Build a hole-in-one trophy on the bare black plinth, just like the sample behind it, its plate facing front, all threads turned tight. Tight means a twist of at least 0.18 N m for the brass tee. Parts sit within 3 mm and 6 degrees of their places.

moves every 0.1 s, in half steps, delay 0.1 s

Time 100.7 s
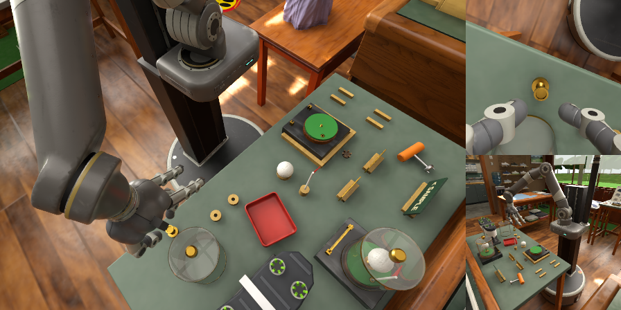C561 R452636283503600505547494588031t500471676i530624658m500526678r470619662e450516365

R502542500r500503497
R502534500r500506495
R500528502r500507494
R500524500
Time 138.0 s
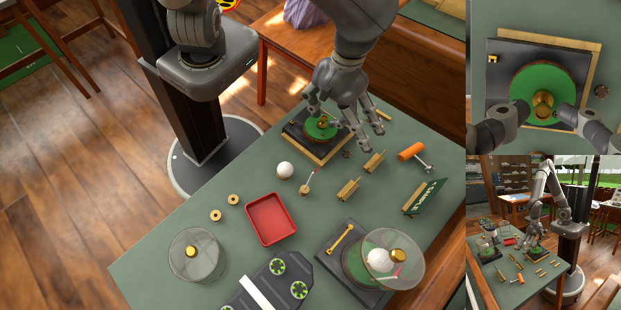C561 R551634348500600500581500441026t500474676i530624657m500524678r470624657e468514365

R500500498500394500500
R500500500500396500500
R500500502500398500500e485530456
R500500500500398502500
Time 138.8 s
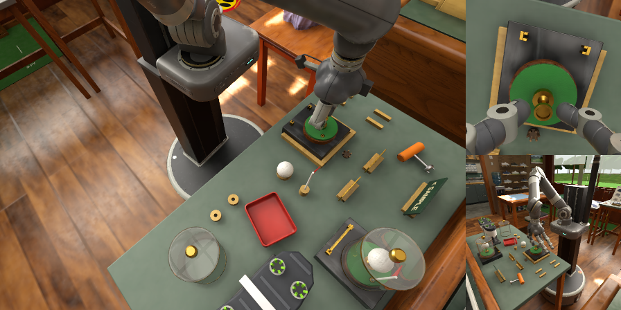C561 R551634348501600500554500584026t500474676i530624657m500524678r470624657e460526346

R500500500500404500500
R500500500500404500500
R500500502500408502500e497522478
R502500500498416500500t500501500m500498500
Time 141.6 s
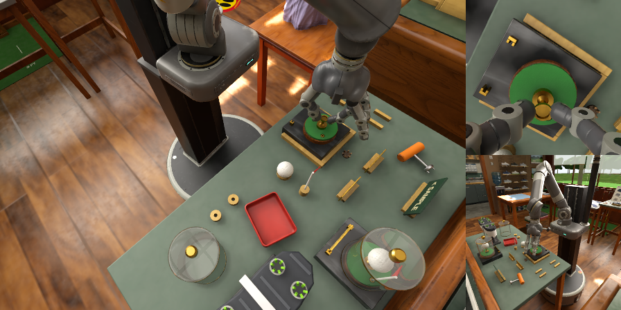C561 R551634348499600499591500458014t500480675i530598675m500517678r470598675e466516361

R500500502500610500500e523478547
R500500502500610500500
R500500502500608500500
R500500502500608500500e521484538
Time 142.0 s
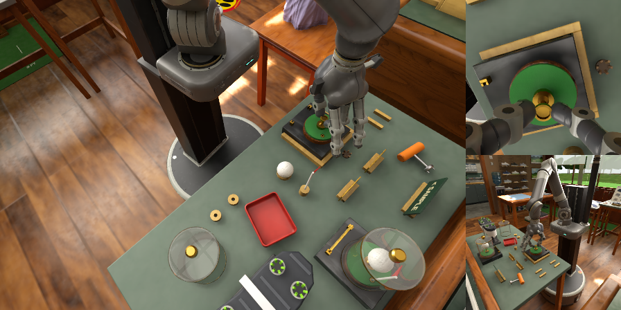C561 R551634348499600500528501404014t500480675i530598675m500517678r470598675e471511371

R500500502500608500500
R500500500500606500500
R502500502498604500500e513492526
R502500502498602500500
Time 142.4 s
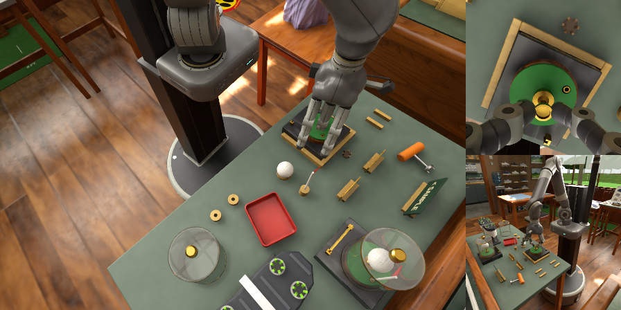C561 R551634348499600500439500421014t500480675i530598675m500517678r470598675e477508380

R500500500500602498500
R502500500500602498500
R502500502500600500500
R502500500500598500500e504498508
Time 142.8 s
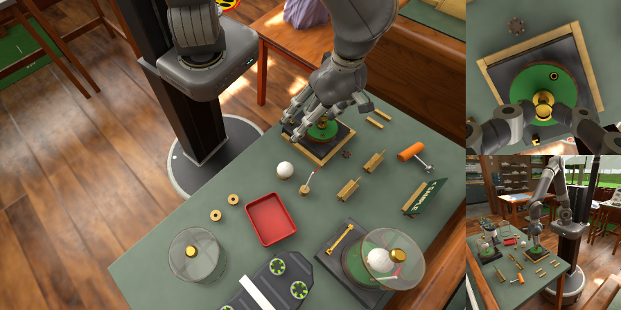C561 R551634348500600501402500479014t500480675i530598675m500517678r470598675e479507384

R502500500500594500500
R500500500500586500500
R502500500500564500500
R500500500500530500500
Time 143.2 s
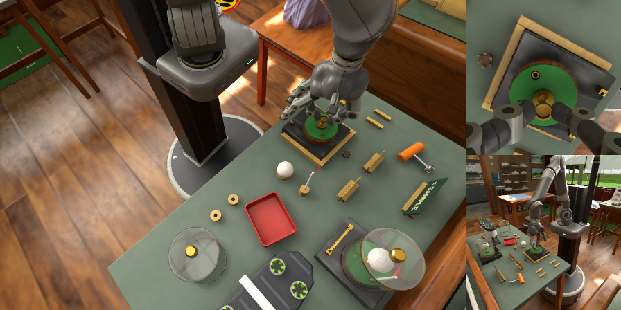C561 R551634348500600500411500546014t500480675i530598675m500517678r470598675e480507386

hold
R500500500500500500500
hold
Rt500505499i500501499m500488496r500501499
Rt500490505i500507496m500507503r500508495
Rt500462509i500514491m500538507r500517489
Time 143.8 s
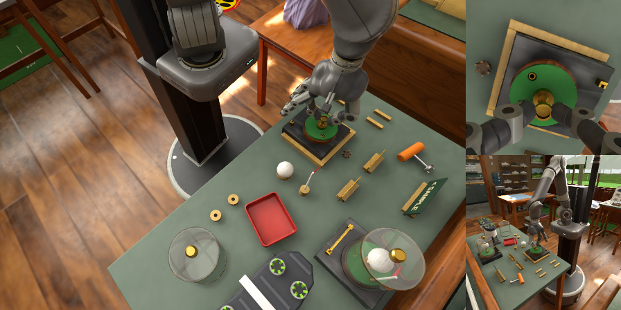C561 R551634348500600501415500552014t500480676i530598675m500517678r470598675e480507386

R502500500t500444506i500516490m500559504r500520487
Rt500440498i500516489m500555499r500520485
Rt500457493i500515489m500538494
Rt500475492i500511491m500523493r500507494
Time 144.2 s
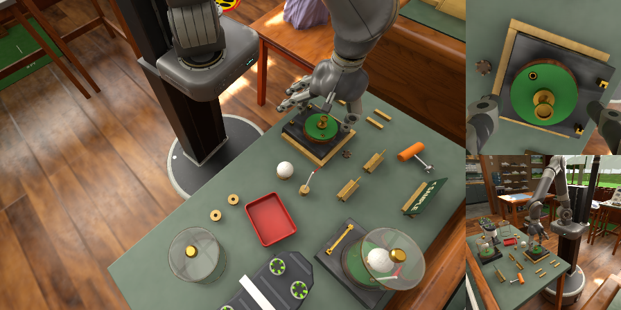C561 R551634348500600501415500552123t500426683i530616664m500573683r470620661e481507386

Rt500486495m500514496
Rt500492496
R500500500500486500500t500504498m500494499
R498500500500456500500t500511499m500488500
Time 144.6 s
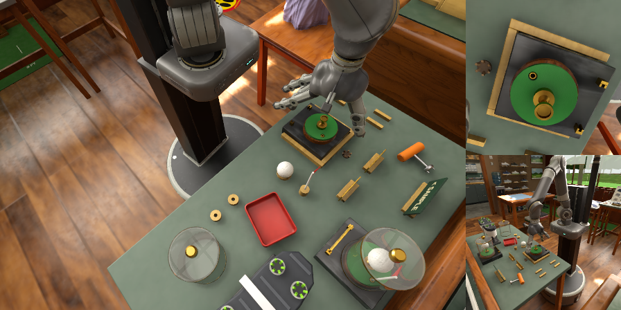C561 R551634348501600500415500552152t500408677i530621660m500590678r470625657e480507386

R498502500500430500500
R500502500500412500500t500509499m500490499e492502486
R500502500500402500500t500508499m500489499
R498502500500400500500t500508500m500489500
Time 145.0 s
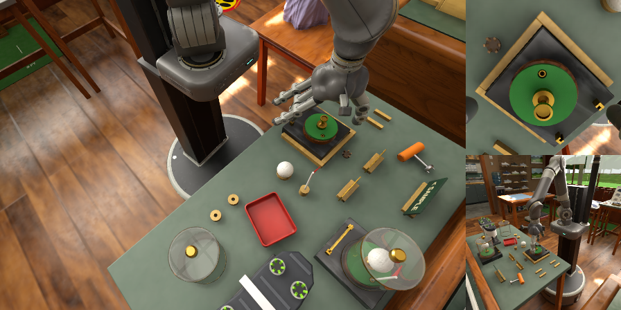C561 R551635349500600501400500505134t500420676i530621660m500577678r470625657e480507385

R498502500500398500500t500507500m500488500e488504482
R500502500500398500500t500507500m500487500
R500502498500400500500t500507500m500488500e487504478
R500502500500400500500t500508500m500488500
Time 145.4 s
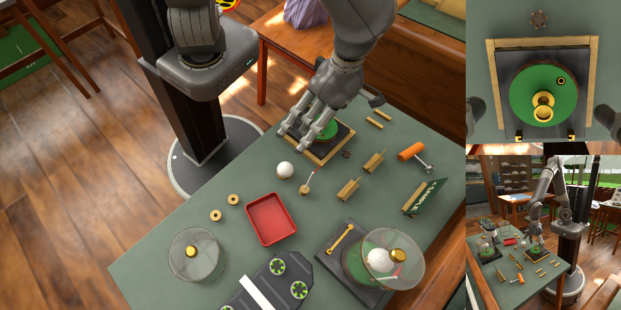C561 R551635348500600500427500432111t500428676i530621660m500562678r470625657e478508381

R498502502500398500500t500508500m500488500e483508472
R498502500500398500500t500509500m500488496
R498502498500400500500t500509500m500488490
R500502500500400500500t500510499m500487483e477516457
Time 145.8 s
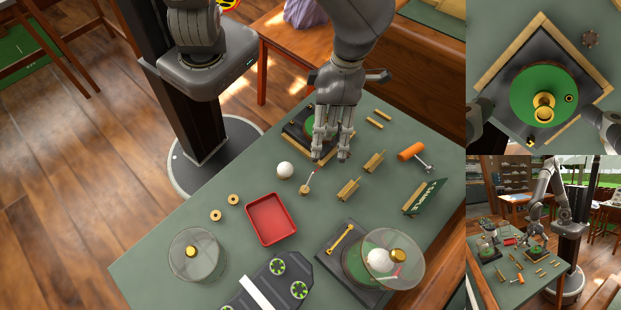C561 R550636348500600500508500400085t500438676i530621660m500546676r470625657e473510373

R500502500502398500500t500510500m500489486
R500502498502398500500t500510500m500490492
R500504500500400500500t500511493m500497497
R500504502500400500500t500512489m500496499e479526454
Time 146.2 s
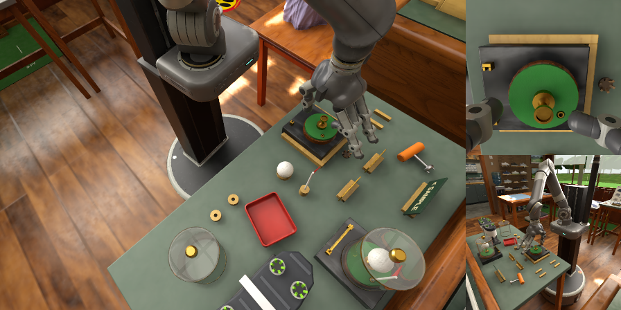C561 R551636348500600500570500429063t500447676i530621660m500533661r470625657e469514365

R500502500500398500500t500512485
R500502498500398500500t500513487
R500502500500400500500t500510491e483530456
R500502500500398500500t500503500m500498499r500499501
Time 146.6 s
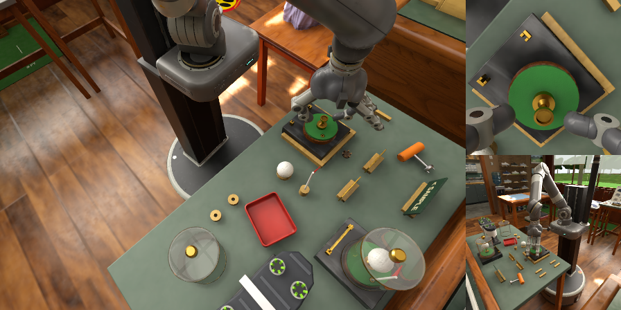C561 R551637348500600500599500511041t500464660i530621660m500529660r470625657e463521352

R500502500500398502500t500496505i500501499m500494498r500496504
R500502502500400502500t500496502i500504496m500499500r500500501e493528466
R502502502500408500500t500501498i500504496m500501501r500501499
R500502500500418500500
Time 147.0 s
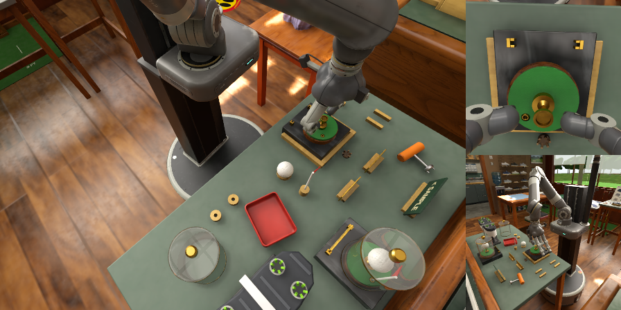C561 R551637348500600500569500572038t500464662i530620661m500526659r470623658e461526346

R500510500498440500500t500503497
R500524500500474500500t500504499r500502498
R500532500i500503497r500504497e510516482
R500532500500500500500e510514484
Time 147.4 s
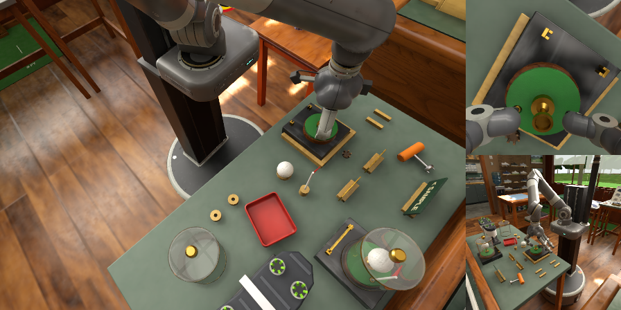C561 R551641348500600500531500595037t500468658i530620661m500528660r470622659e462531341

R500524500i500503497r500502498e508508490
Ri500503497
Ri500503497
Ri500503497
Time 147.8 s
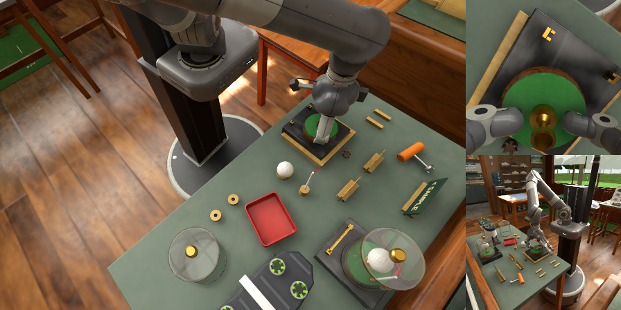C561 R551644348500600500530500595035t500470658i530617664m500528660r470625657e463532339

hold
Rt500505500i500508493m500496500
hold
Rm500495500
Rt500503500m500496500
Rt500502500m500496500
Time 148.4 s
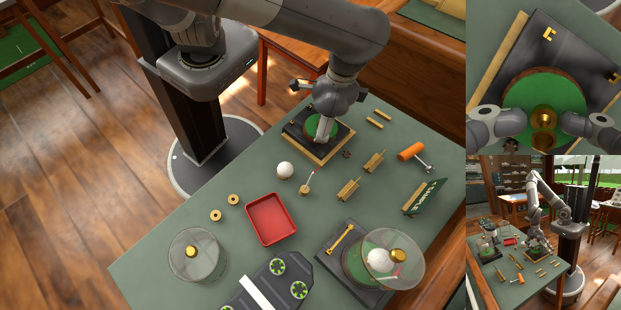C561 R551644348500600500530500595028t500473658i530620661m500525659r470625657e463532339

Rt500499501m500496501
Rt500500499m500497499
Rt500507496i500501499m500487493r500494505
Rt500514493i500497503m500477487r500493506
Rt500515492i500493505m500475485r500493506
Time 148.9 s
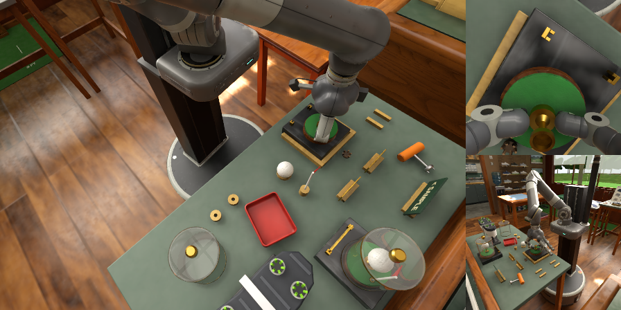C561 R551645349500600500530500595021t500476656i530620661m500520658r470622659e463532339

R498500498500514500500t500516493i500492506m500474486r500492506
R498500498500544500500i500492506r500492506
R498500500500570500500i500492505r500492506
R498502500500586500500i500493505m500473484r500492505e508484518
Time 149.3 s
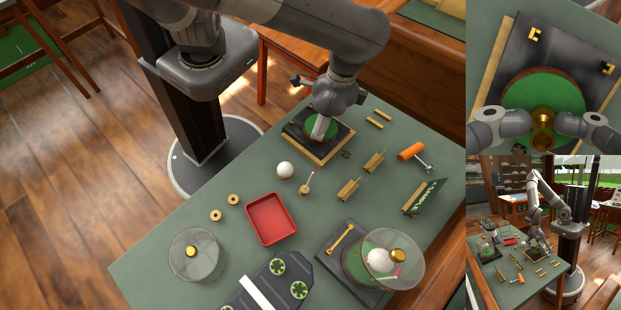C561 R551644348500600500558500582019t500477657i530610669m500520659r470612667e464530342

R498502500500596500500i500496503r500492505
R498502500500602500500i500495503r500493504
R498502500500602500500i500500499r500492504e509478526
R498502500500604498500
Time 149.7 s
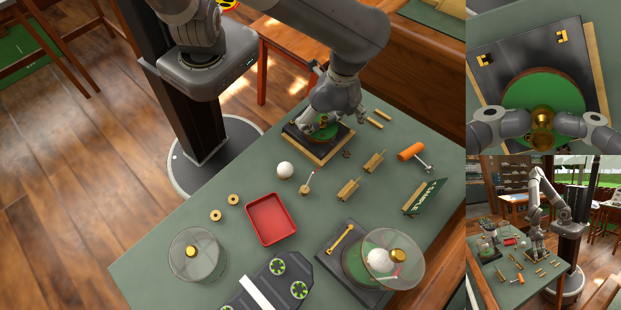C561 R551645348499600500598501520019t500477657i530602674m500520659r470603672e466525347

R498502500500604498500r500494503
R498502500500602500500r500494503e515476532
R498502502500602500500
R498502502500604500500
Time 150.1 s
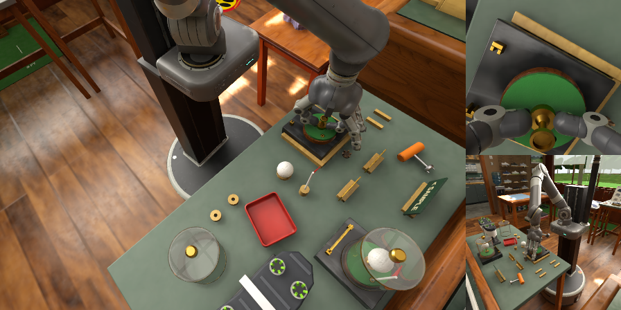C561 R551645348500600500583500444019t500478657i530601674m500520659r470596676e470519355

R498502502500604500500e519478536
R498502502500602498500
R498502502500602498500
R498504502500604500500e521482534
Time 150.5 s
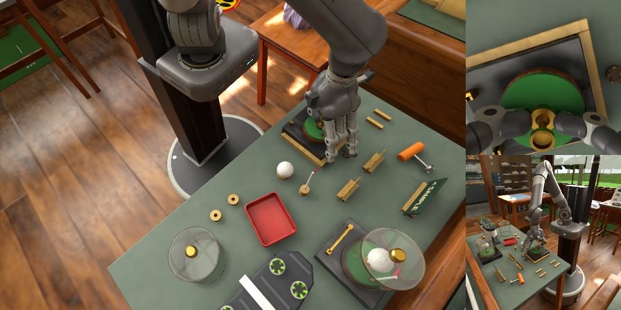C561 R551645348500600500528500404019t500478657i530601674m500519659r470595676e473516362

R498504502500604500500
R498502502500602500500
R498502502500598500500e517490526
R500504502500588500500
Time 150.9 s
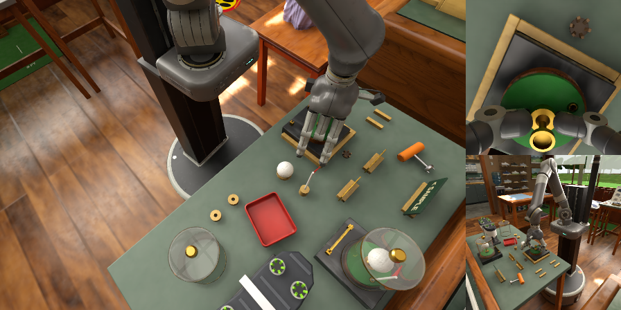C561 R551645348500600500452500412018t500478657i530601674m500519659r470595676e478512370

R500504502500566500500
R500504504500534502500
hold
hold
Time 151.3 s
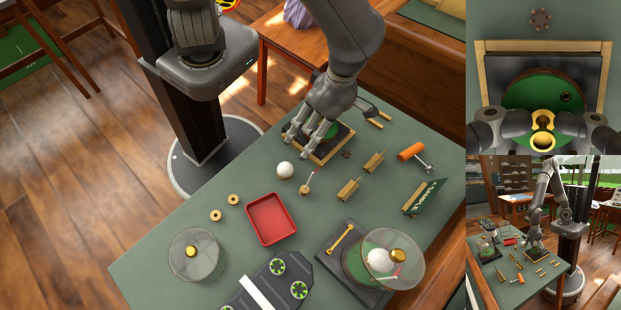C561 R551645348500600500423500437018t500478657i530601674m500520659r470595676e480511373

R500500500500500500500
hold
hold
hold
R500500500500500500500
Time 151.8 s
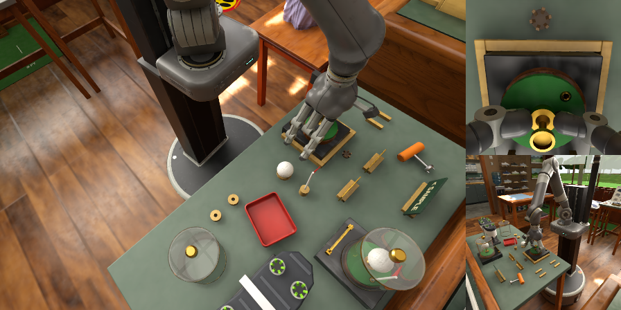C561 R551644348500600500423500436018t500478657i530601674m500519659r470595676e480511373

hold
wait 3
Rt500508496i500504498m500484492
Rt500501500i500501500m500498500
Rt500499500m500501500
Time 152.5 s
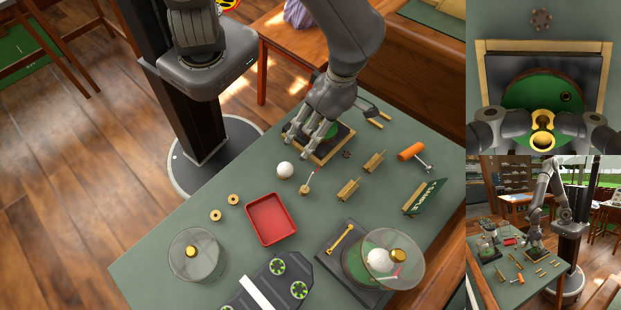C561 R551644348500600500423500436018t500478657i530602674m500519659r470595676e480511373

Rt500497500m500503500
Rt500496500m500503500
Rt500492501i500506496m500507500r500507497
Rt500492501i500513492m500507500r500517491
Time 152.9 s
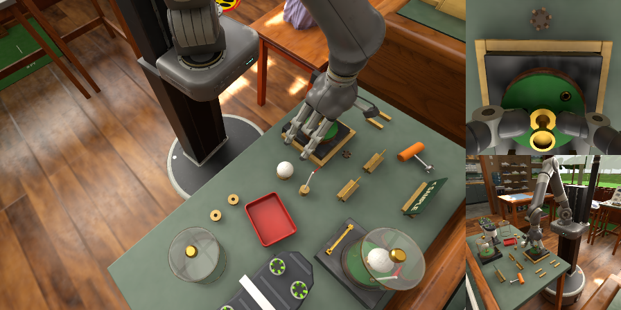C561 R551644348500600500423500436024t500475657i530600675m500522660r470595676e480511373

Rt500495501i500518488m500507501r500519489
Ri500514490m500505501r500515490
Ri500515488m500504501r500512491
Ri500511491r500511491
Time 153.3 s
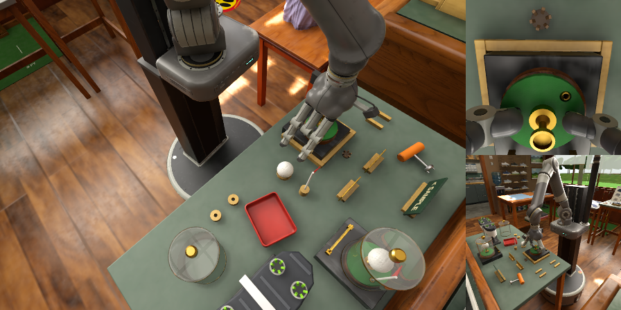C561 R551644348500600500423500436036t500469658i530612667m500528660r470613667e480511373

Ri500511491r500509493
Rt500501500i500509492
Ri500505496
hold
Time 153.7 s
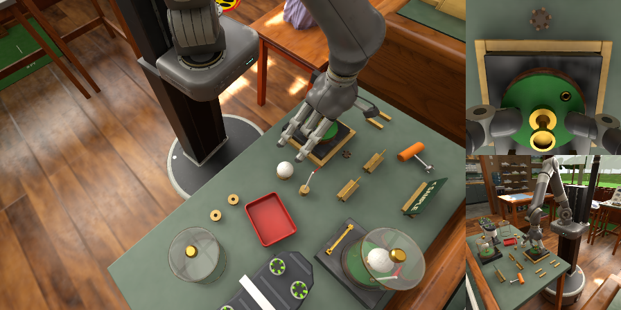C561 R551644348500600500423500436038t500469658i530622659m500530660r470624657e480511373

R500494500500502500500t500503499i500501499m500496499r500499501
R500478502500504500500t500505498i500496503m500492497r500495504
R500460504t500507498i500493506m500488496r500491507
R498446502t500498501i500502498m500501501r500502498
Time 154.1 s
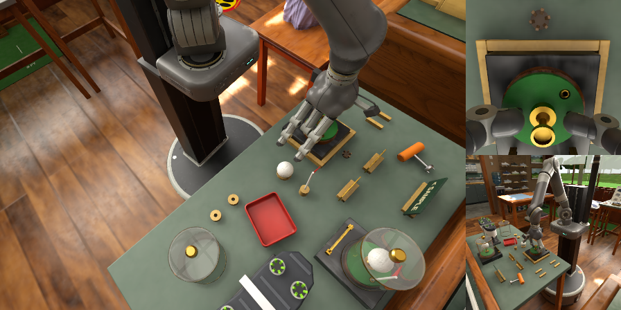C561 R551641348500600500422500437030t500472657i530621660m500525658r470621660e479509378

R498446500
R500456500m500507503
R500472500
R500488498
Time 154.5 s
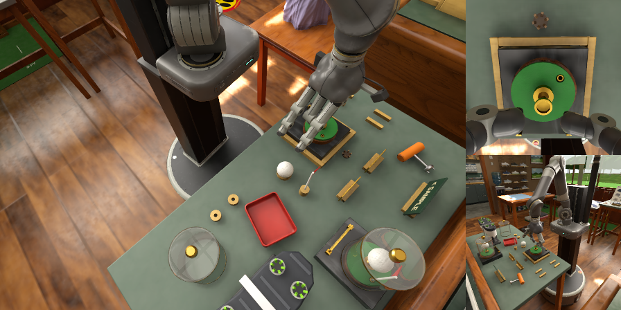C561 R551631349500600500422500438033t500470658i530624658m500527660r470624657e478506386

hold
hold
hold
Rt500498502m500502502
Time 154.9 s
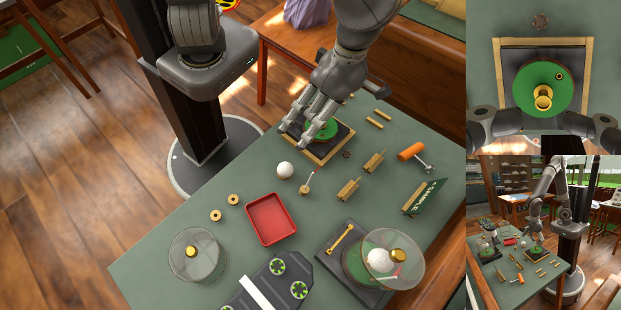C561 R551629348500600500422500438036t500469658i530625657m500528660r470625657e477506387

Rt500487512m500514511
Rt500466520m500536519
Rt500447517m500553516
Rt500454509m500547507
hold
